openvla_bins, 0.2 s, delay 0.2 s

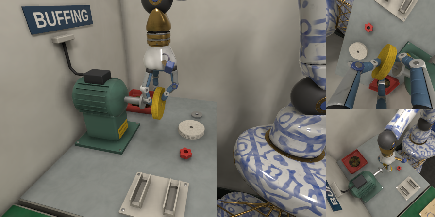R -6 -36 534, 3 86 50, -97 -10 23, 37, tips 0 -7 145, 30 21 147, -30 21 147. Base. Camera 427, 0 -86 -51

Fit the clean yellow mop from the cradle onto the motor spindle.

117 127 130 128 128 128 41 128 128 128 128 128 128 128 128 128 128 128 128
